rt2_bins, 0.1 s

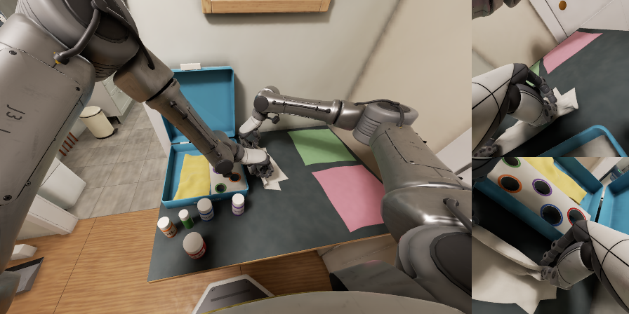R 656 -202 46, -1 -27 -96, 4 96 -27, 0, tips 17 40 133, 26 53 135, 8 56 137, -11 51 131. L 486 -194 46, 0 -26 -96, 3 96 -26, 0, tips 20 -54 129, 24 -70 134, 6 -47 133, -11 -57 131. Base. Head -12 46. Camera 136 -18 543, 68 -14 -72, -20 -98 0

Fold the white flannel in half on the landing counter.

0 128 129 126 128 128 128 255 128 128 128 128 128 128 128 128 128 128 128 128 127 129 127 128 128 128 255 128 128 128 128 128 128 128 128 128 128 128 128 128 128 128 128 128
